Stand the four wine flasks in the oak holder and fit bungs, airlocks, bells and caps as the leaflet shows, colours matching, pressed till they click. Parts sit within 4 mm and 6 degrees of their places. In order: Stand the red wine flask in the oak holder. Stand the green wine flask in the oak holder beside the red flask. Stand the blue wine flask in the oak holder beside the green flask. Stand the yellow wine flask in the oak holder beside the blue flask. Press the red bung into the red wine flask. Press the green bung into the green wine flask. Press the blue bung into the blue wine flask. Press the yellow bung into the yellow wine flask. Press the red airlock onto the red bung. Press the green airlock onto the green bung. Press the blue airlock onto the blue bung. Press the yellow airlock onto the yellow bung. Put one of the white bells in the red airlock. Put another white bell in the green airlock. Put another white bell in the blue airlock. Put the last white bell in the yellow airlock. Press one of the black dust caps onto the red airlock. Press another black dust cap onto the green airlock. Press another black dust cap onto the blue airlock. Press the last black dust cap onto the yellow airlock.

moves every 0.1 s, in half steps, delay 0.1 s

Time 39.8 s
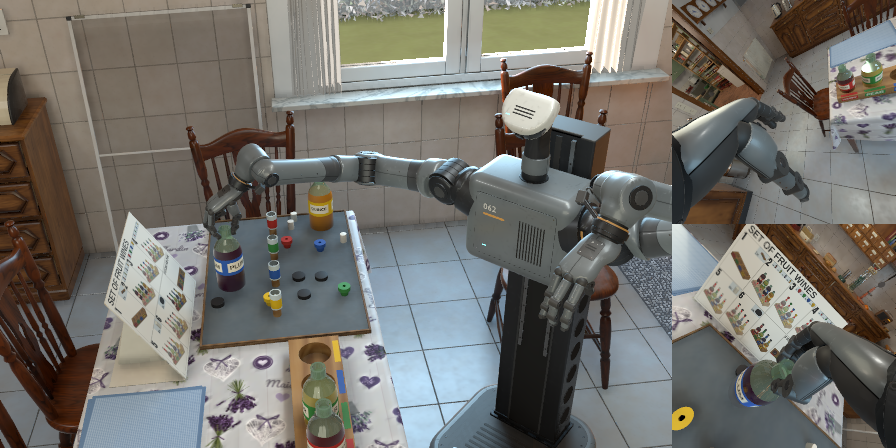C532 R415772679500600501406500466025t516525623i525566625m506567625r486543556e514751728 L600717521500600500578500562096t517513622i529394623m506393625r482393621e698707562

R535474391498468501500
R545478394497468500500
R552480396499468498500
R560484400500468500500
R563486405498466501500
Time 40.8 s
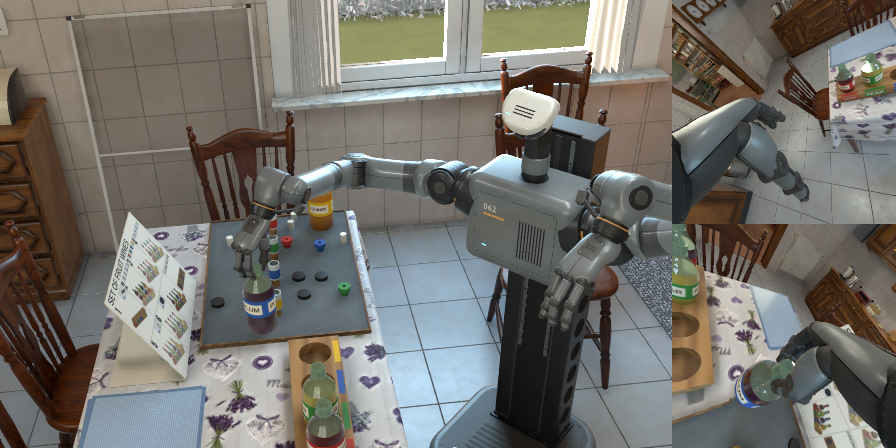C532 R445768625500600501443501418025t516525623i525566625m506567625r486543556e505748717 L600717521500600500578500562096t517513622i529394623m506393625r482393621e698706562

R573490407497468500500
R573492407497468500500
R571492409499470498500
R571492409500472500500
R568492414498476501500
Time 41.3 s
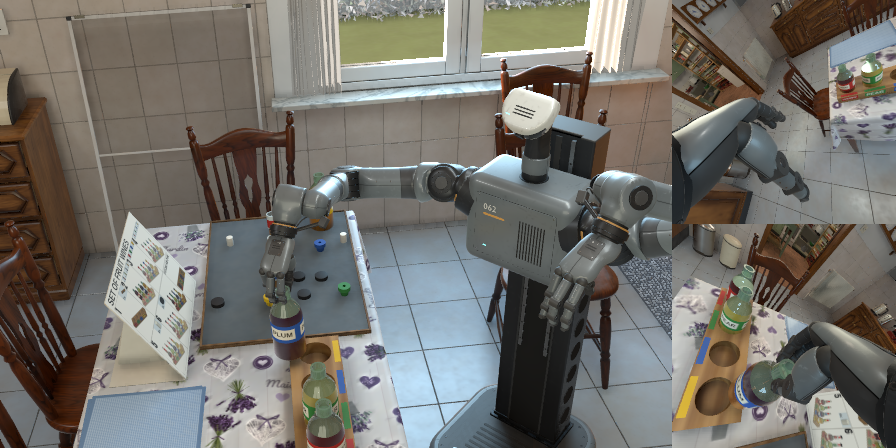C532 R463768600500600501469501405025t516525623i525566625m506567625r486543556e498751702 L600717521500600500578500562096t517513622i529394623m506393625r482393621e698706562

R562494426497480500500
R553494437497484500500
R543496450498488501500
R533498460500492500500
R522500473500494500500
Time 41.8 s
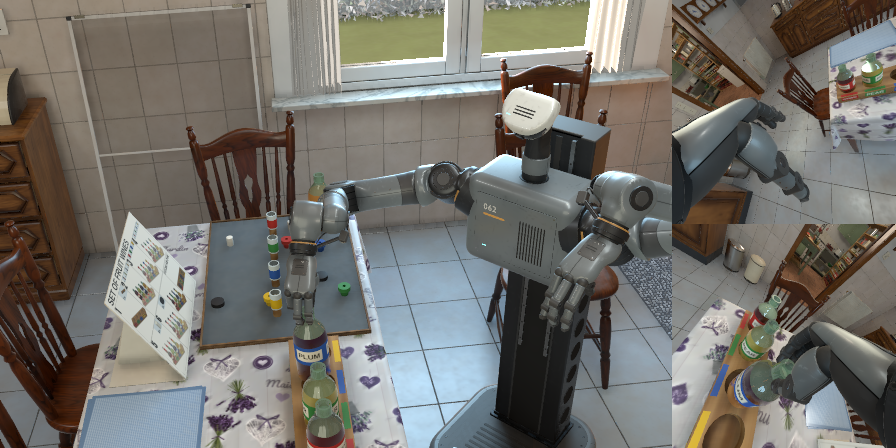C532 R476768583500600500482500402025t516525623i525566625m506567625r486543556e496755689 L600717521500600500578500562096t517513622i529394623m506393625r482393621e698706562

R517502482
R510502490
hold
R501494502
Rt505533487m500482493
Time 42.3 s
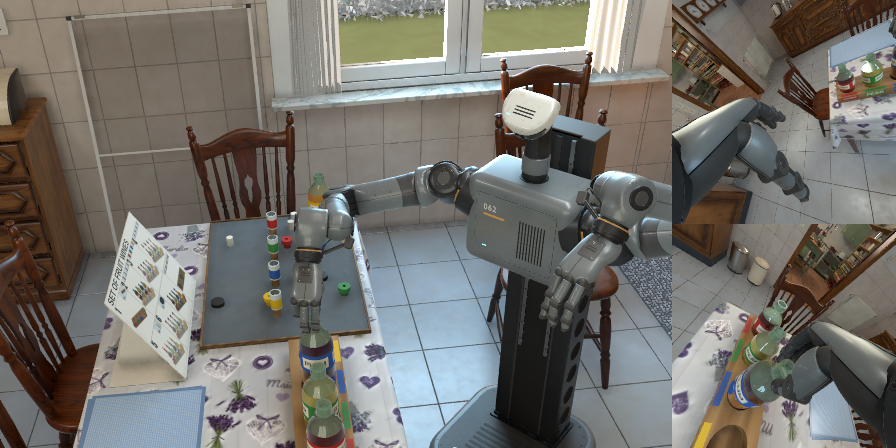C532 R478770581500600500483500401025t516525623i525566625m506567625r486543556e496756686 L600717521500600500578500562096t517513622i529394623m506393625r482393621e698706562

hold
R503494500
R503494500500498500500
hold
hold
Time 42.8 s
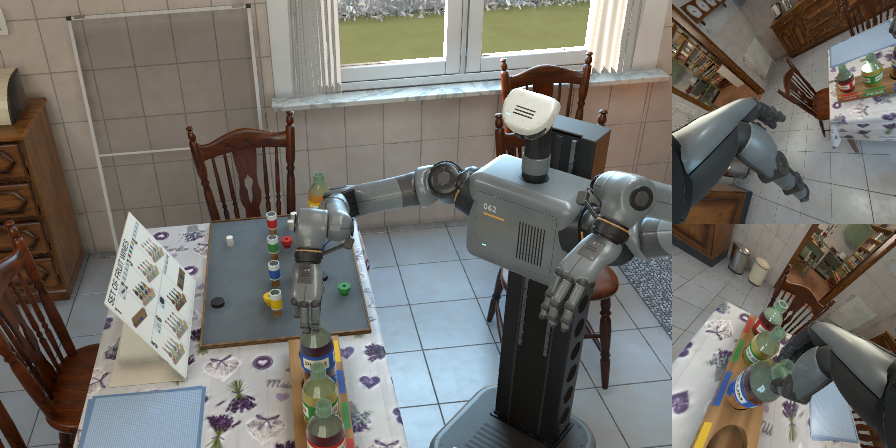C532 R478770581500600500484500401025t517525623i525566625m506567625r486543556e496756686 L600717521500600500578500562096t517513622i529394623m506393625r482393621e698706562

R501496502
R498502501
R497504500
R497504500
R499502498
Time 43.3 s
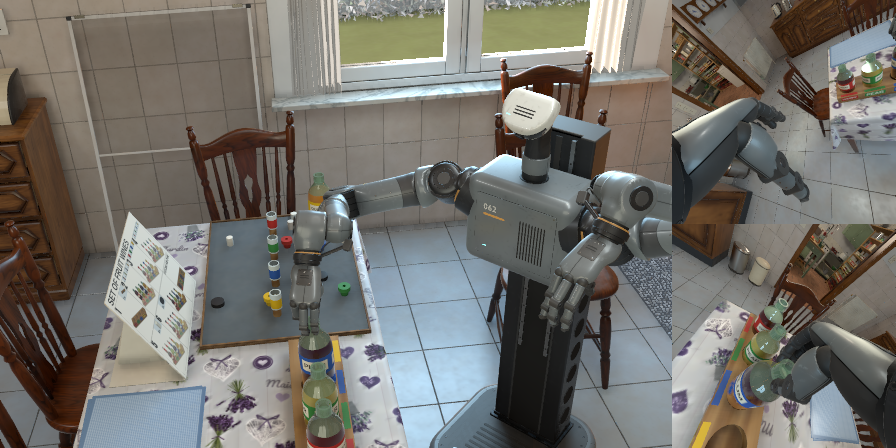C532 R477772581500600500484500401025t517525623i525566625m506567625r486543556e496756687 L600717521500600500578500562096t517513622i529394623m506393625r482393621e698706562

R499504498
R500514500
R502524503
R505538504500500503500
R505550504501500504500
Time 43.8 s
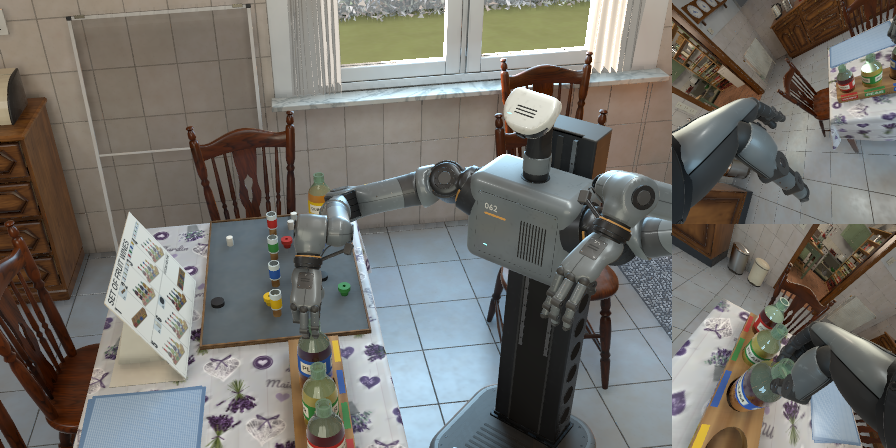C532 R478774580499600499484499401024t518525623i525566625m506566625r486543556e496757687 L601716521500600500578500562096t517513622i529394623m506393625r482393621e698706562

R501558504
R494564505503502500500
R486560505504502499500 L486502495
hold
R480554507 L484502495
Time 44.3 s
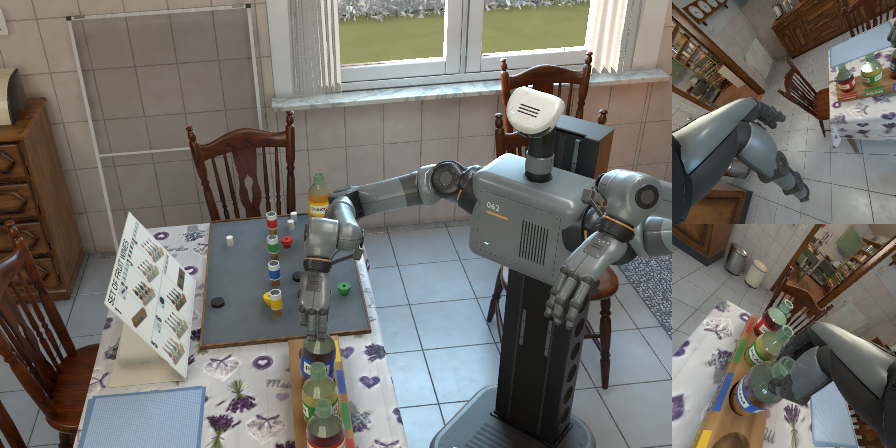C532 R481776580495600496485495401024t520523623i525565624m506564623r486543556e497760689 L602716522499600500578501563096t517513622i529394623m506393625r482393621e698706562

hold
R482548506
R491524504503502498500
R498498501500500500500
R499488498
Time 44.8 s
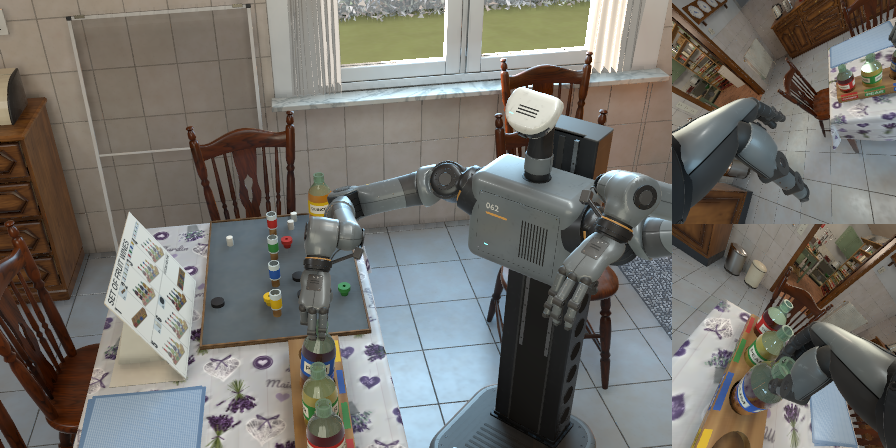C532 R481776580495600495484494401024t520524623i525565624m506564624r486543556e497760690 L601717521500600500578500562096t517513622i529394623m506393625r482393621e698707561

R500482497503500498500
R502476499505500496500 L506498501
R500472500502500496500 L507498502
R496474501502500496500m500483492
R488478501505500496500 L501500502
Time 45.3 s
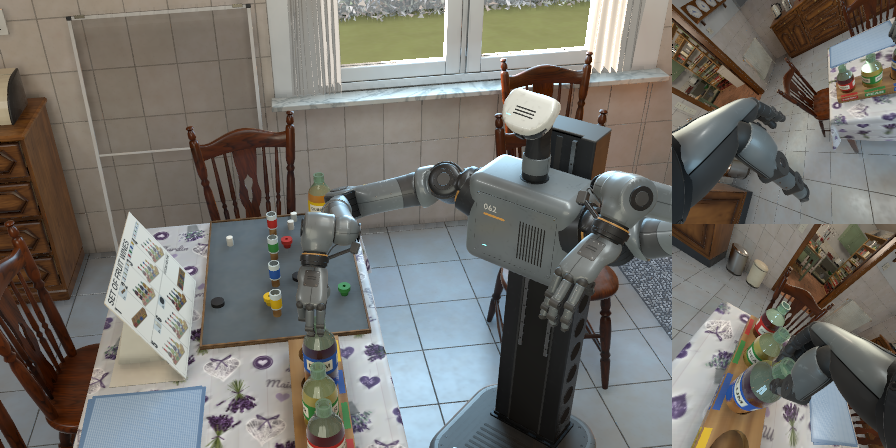C532 R480772580498600498484498401024t518524623i525565624m506565625r486543556e496757688 L600717521500600500578500562096t517513622i529394623m506393625r482393621e698707561

R484484502503500498500
R485488504503502498500
R492490503
R498492501500500500500
hold
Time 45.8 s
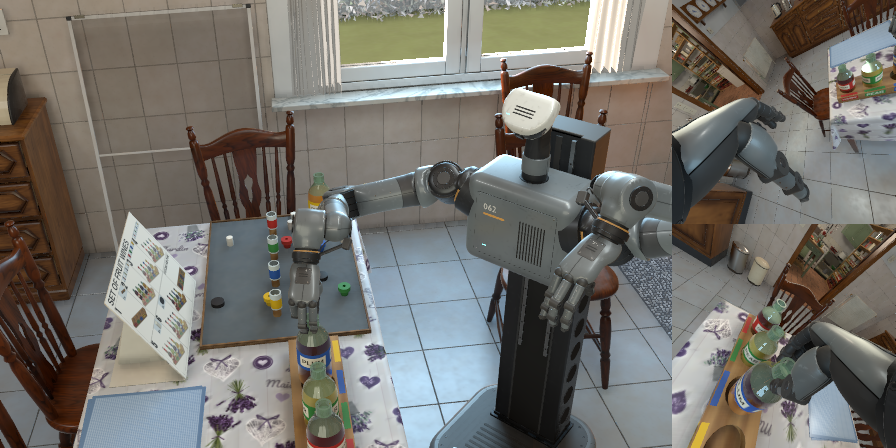C532 R477770580500600500484500401024t518524623i525565624m506565625r486543556e496756686 L600717521500600500578500562096t517513622i529394623m506393625r482393621e698706562

Rt505534488
hold
hold
R503494500
R503494498
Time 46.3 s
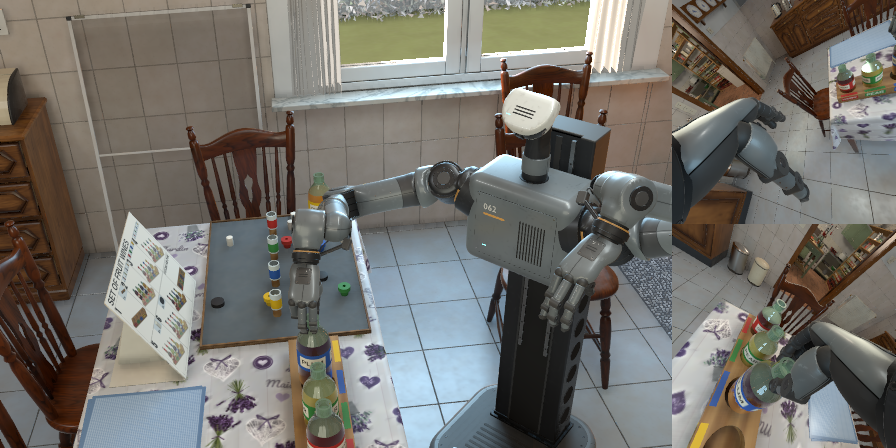C532 R477770580500600500484500401024t519524623i525565625m506565625r486543556e496756686 L600717521500600500578500562096t517513622i529394623m506393625r482393621e698706562

R505496496
R505500496
R505504496
R503504498
R503506498
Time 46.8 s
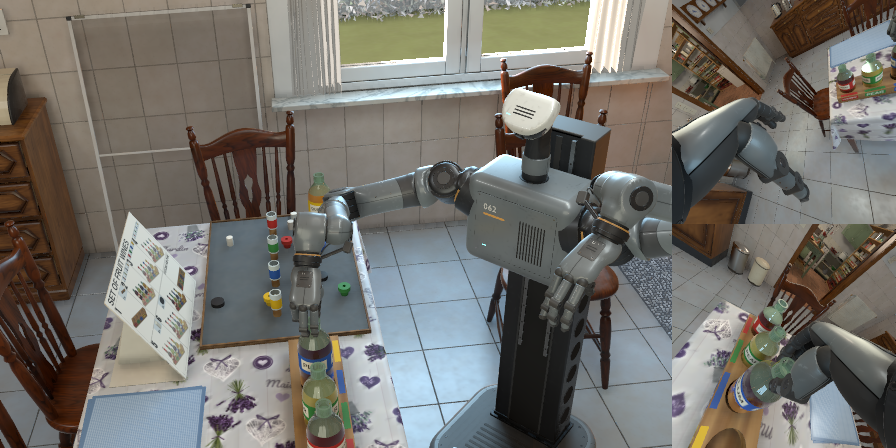C532 R477772579500600500484500401024t520524624i525565625m506565625r486543556e496757685 L600717521500600500578500562096t517513622i529394623m506393625r482393621e698706562

R503510498
R503516498
R503524500
R503530508497500500500e506510521
R504530512493500500500e507508532
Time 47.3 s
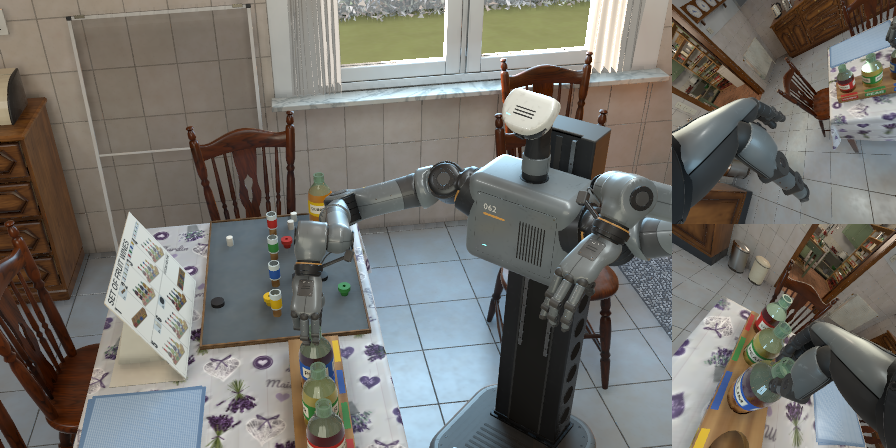C532 R478779579500600499484499401024t520524624i525565625m506565625r486543556e497759687 L600717521500600500578500562096t517513622i529394623m506393625r482393621e698706562

R502524513494500502500e508512527
R503518510494500502500e507512520
R504506505
hold
Rm500483491
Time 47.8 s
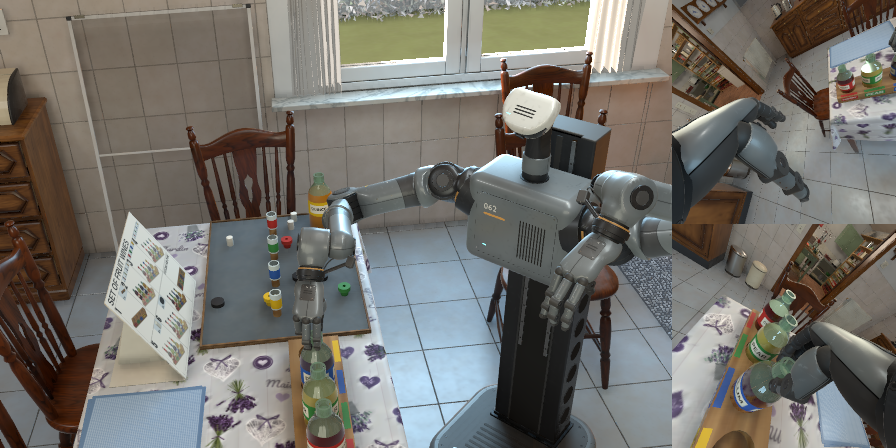C532 R478783581499600495484495401024t520524623i525565625m506565625r486543556e498761692 L600717521500600500578500562096t517513622i529394623m506393625r482393621e698706562

hold
R501508502t503525492i499487496m500487494
R501502502t501509498i500495499m500495498
R502496503500500500500t500499500i500501500m500500501
R501496502t500499500i500501500m500501500
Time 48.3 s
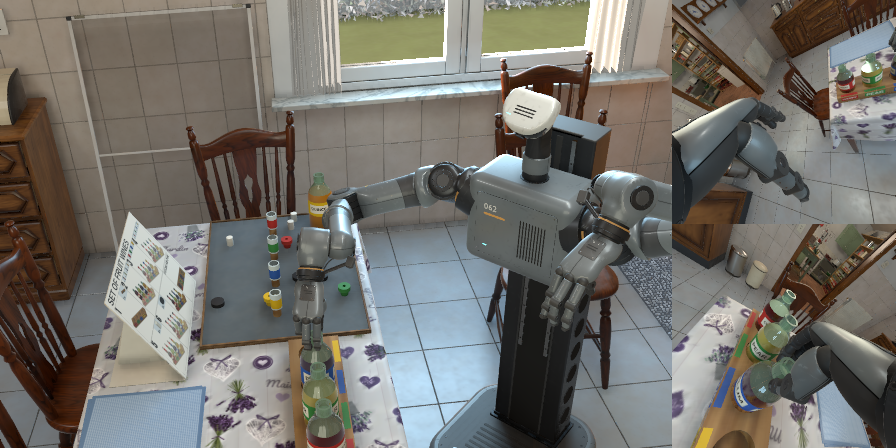C532 R478783581499600495484495401027t520523624i525566625m506566625r486543556e498761692 L600717521500600500578500562096t517513622i529394623m506393625r482393621e698706562

Rt500499500i500502500m500502500
R501496502t500499500i500502500m500502500
R501490502t500495500i500505500m500506500r500499502
R501468502t499492500i501510500m500512499r500499505
R500448503t498488500i501514500m500516499r500499505
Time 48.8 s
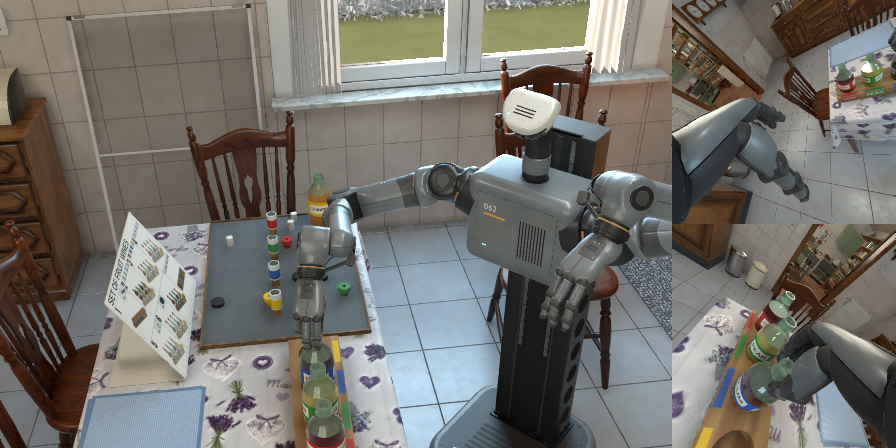C532 R478780581499600495484495401039t519518624i526573625m506574625r487542559e498760691 L600717521500600500578500562096t517513622i529394623m506393625r482393621e698706562

R499442516500504500500t498486500i502516500m500516500r500499505
R496450535500506500500t498488500i501513500m500512500r500499505
R491458572500510500500r500499504
R487466602500516500500r500499503
R484474622502518499500
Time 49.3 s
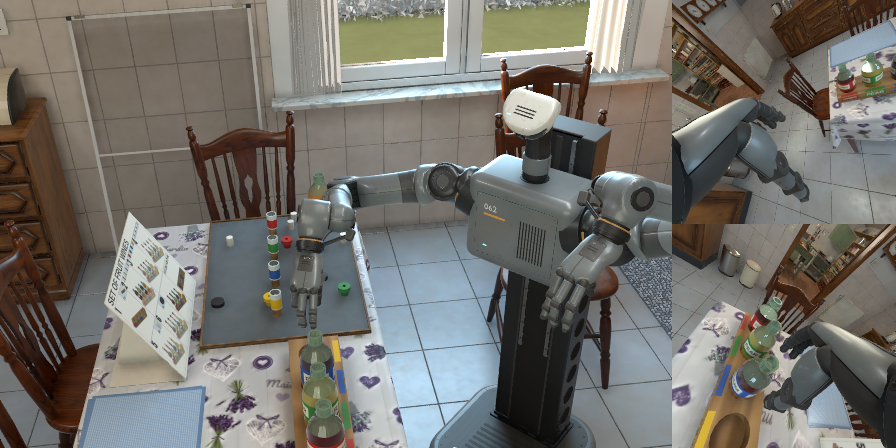C532 R477767595498600494476494403072t517502624i528591625m506591625r487541566e499753704 L600717521500600500578500562096t517513622i529394623m506393625r482393621e698706562

R482482626502520499500
R481490627502522499500e556508591
R479494626503524498500e559542571
R476498628503526498500e561554557
R473500628504528499500e562554549
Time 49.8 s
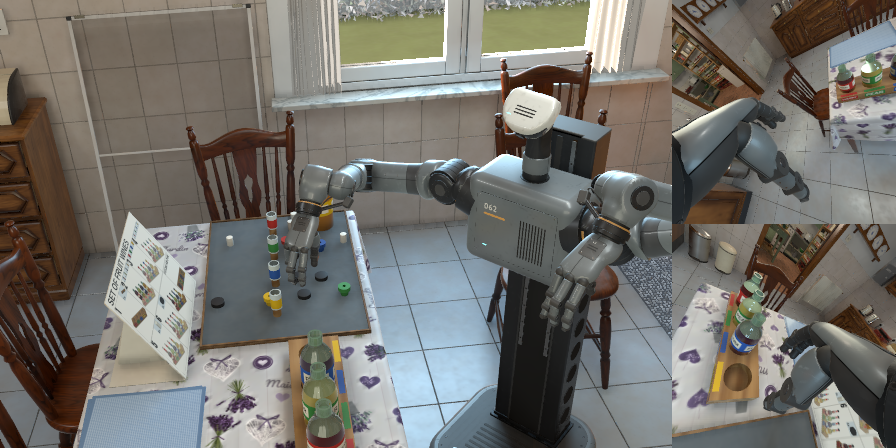C532 R472764629498600495457494410073t517502624i528591625m506591625r487540566e515758727 L600717521500600500578500562096t517513622i529394623m506393625r482393621e698706562

R472500629504530499500e562548543
R473500628503530498500e560538537
R472502629503532498500
R470502630504534499500
R472502629504536499500
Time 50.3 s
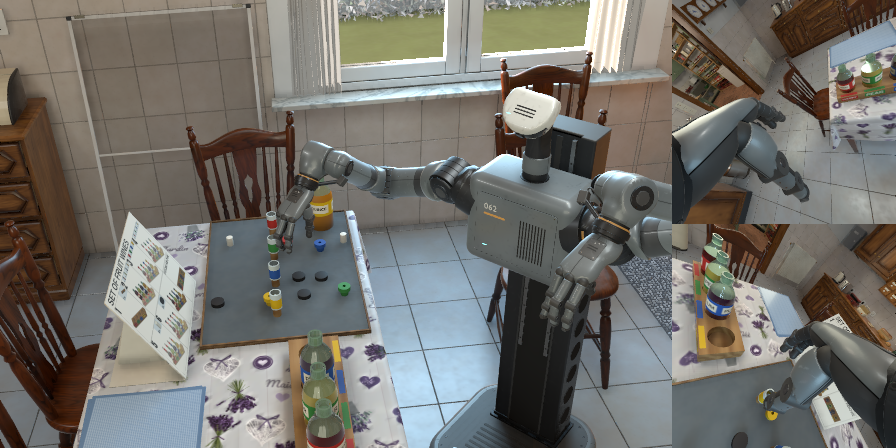C532 R465764663497600497433496426073t517502624i528591625m506591625r487540566e531770736 L600717521500600500578500562096t517513622i529394623m506393625r482393621e698706562

R473502628503536498500
R479502628503536498500
R486504628502536499500
R494506632502538499500
R503506630503538498500
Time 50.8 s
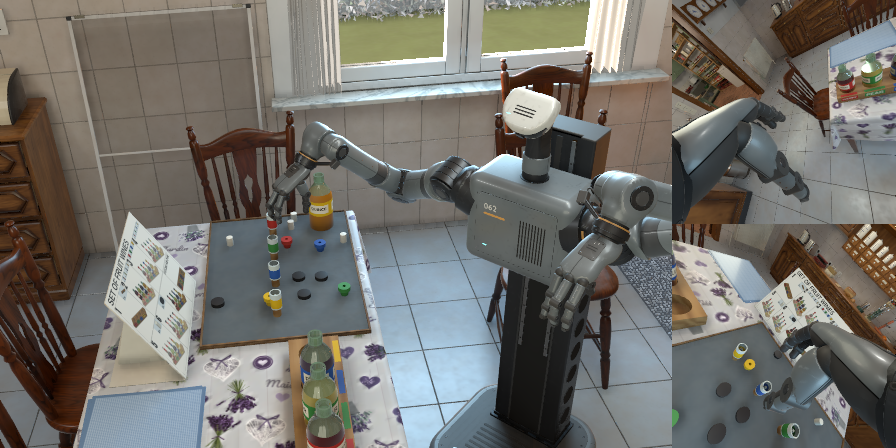C532 R460764697497600498412497452073t517502624i528591625m506591625r487540566e544775740 L600717521500600500578500562096t517513622i529394623m506393625r482393621e698706562

R509508631503538498500
R515510629502538499500
R521512627500538497500
R526512628500536497500e548502511
R528514627502534499500
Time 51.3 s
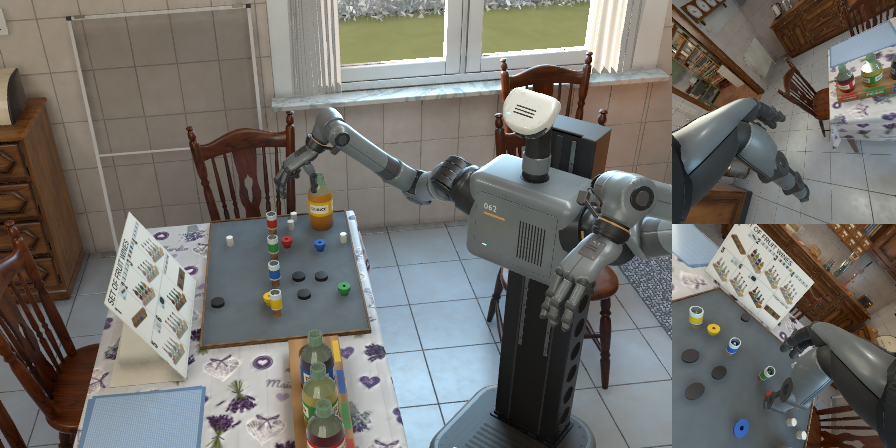C532 R465766732499600499401498485073t517502624i528591625m506591625r487540566e557777743 L600717521500600500578500562096t517513622i529394623m506393625r482393621e698706562

R531516624502534499500
R531516624502534499500
R531516622502532499500
R531518612502526499500
R529518598502522499500
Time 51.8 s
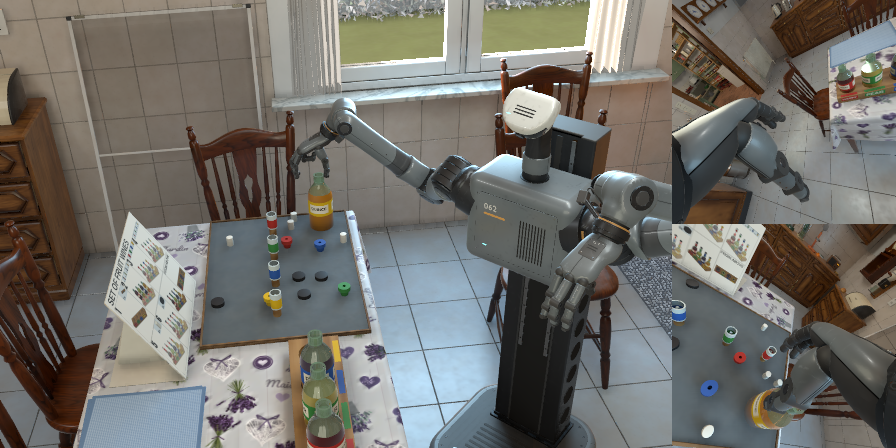C532 R473771764499600499401499514073t517502624i528591625m506591625r487540566e566777744 L600717521500600500578500562096t517513622i529394623m506393625r482393621e698706562

R522516576502516499500
R513512550502510499500
R506508525
R502504506
L500500500
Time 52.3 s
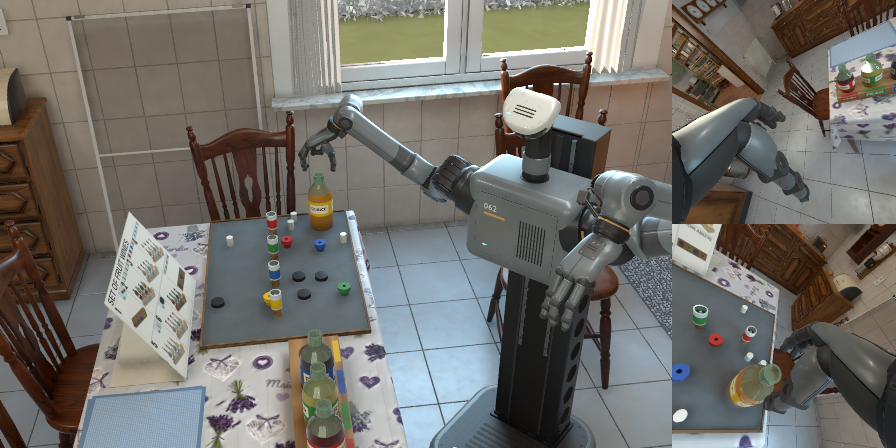C532 R477774777500600500403500523073t517502624i528591625m506591625r487540566e569777745 L600717521500600500578500562096t517513622i529394623m506393625r482393621e698706562

R499500498
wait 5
R499500498
hold
hold
hold
R498518497t500505500i500496500m500494500
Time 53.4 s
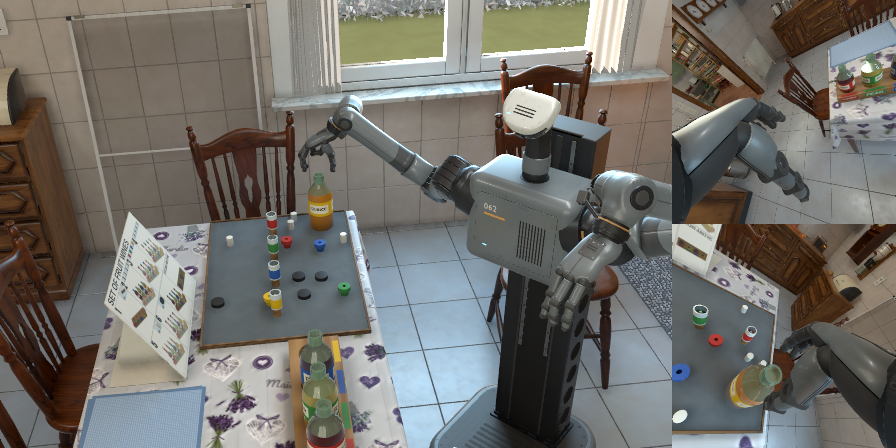C532 R476774776500600500403500522073t517502624i528591625m506591625r487540566e568777745 L600717521500600500578500562096t517513622i529394623m506393625r482393621e698706562

R495534494t500511500i499490500m500489500
R495540494t500511500i499490500m500488500
R498536497t500511500i499490500m500488500
R500526500t500510500i499489500m500488500
R501514502t500509500i499488500m500488500
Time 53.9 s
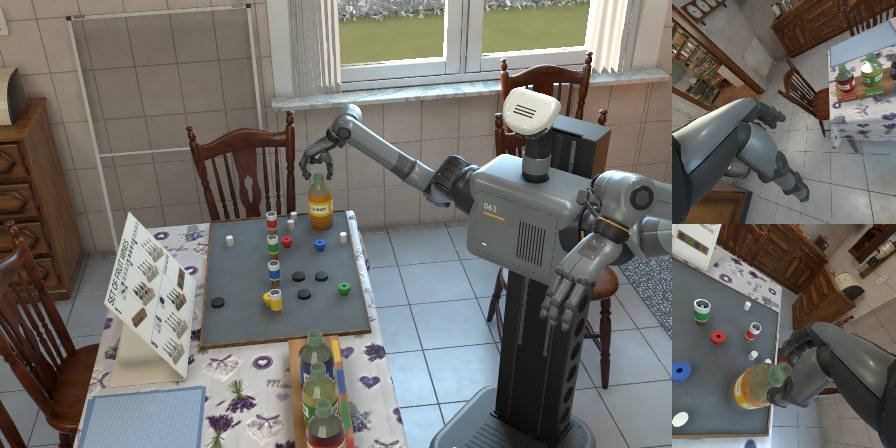C532 R476782775500600500403500523045t517515624i526578625m506576625r487540567e570781742 L600717521500600500578500562096t517513622i529394623m506393625r482393621e698706562

R500508500t500509500i499487500m500488500
Rt500510500i499486500m500488500
Rt500501500i499493500m500501500
Rt501507498i500496498m500496498
Rt502522494i499490496m500490495r500500498
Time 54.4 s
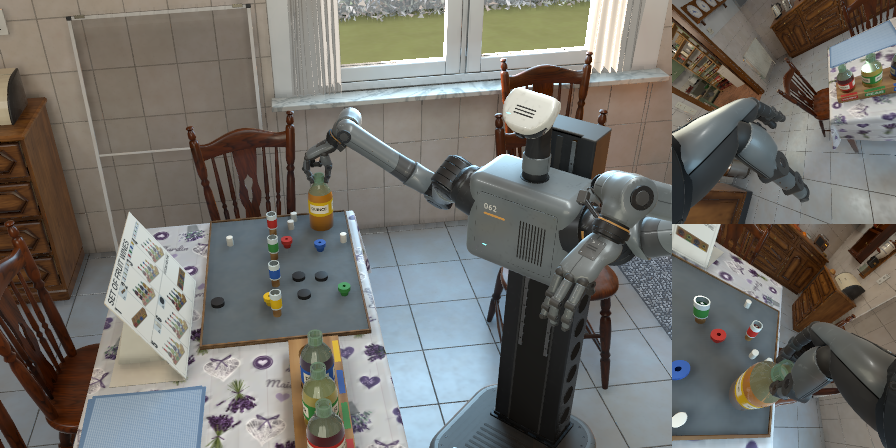C532 R475783775500600500403499523028t516521624i525565626m506567626r487540566e570781742 L600717521500600500578500562096t517513622i529394623m506393625r482393621e698706562

Rt504534488i499484494m500483493r500500497
R502500499t503531489m500484493r500500497
Rr500500497
Rr500500497
Rt503531489i499483494r500500497
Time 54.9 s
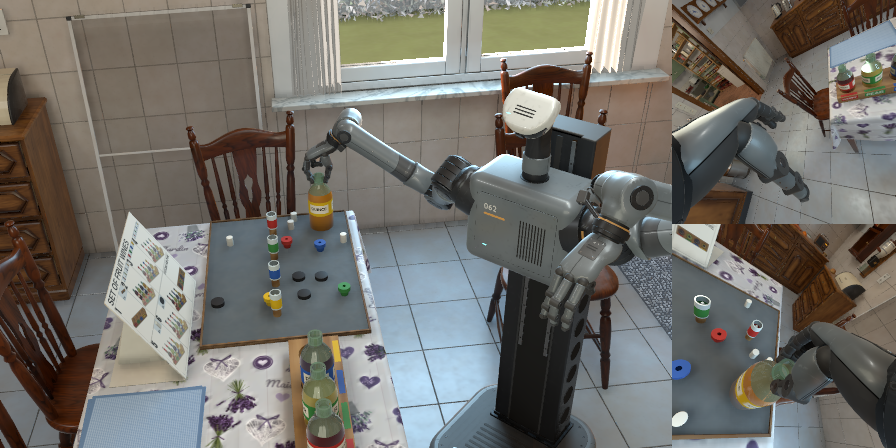C532 R476784775500600500403500523025t517524623i525565625m506566625r487540562e571781742 L600717521500600500578500562096t517513622i529394623m506393625r482393621e698706562

R500498497
R497486492t503532488i499482493m500483492r500500497
R491472482499496498500t504534487m500482492
R483458460500490500500r500501498
R475446436501484502500
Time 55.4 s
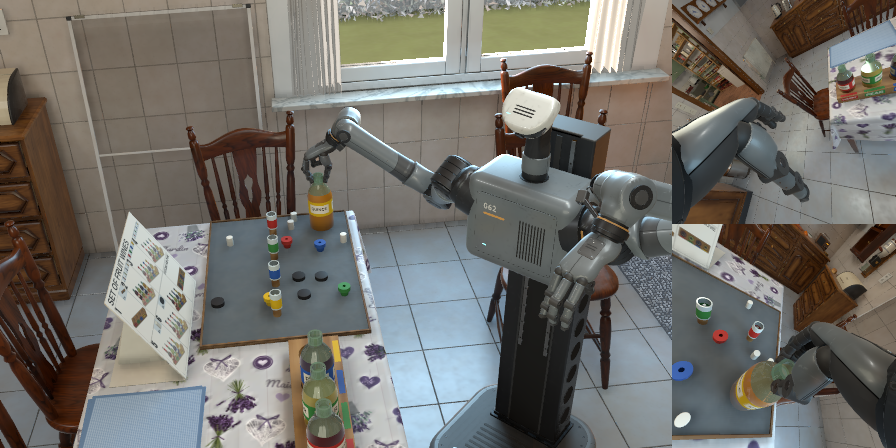C532 R474781773501600499402501521024t516524623i525565625m506566625r487540558e568780743 L600716522500600500578500562096t517513622i529394623m506393625r482393621e698706562

R469444416501478502500
R465446404500474500500r500501499
R464450399498470501500
R469452398498468501500
R473456395500468500500
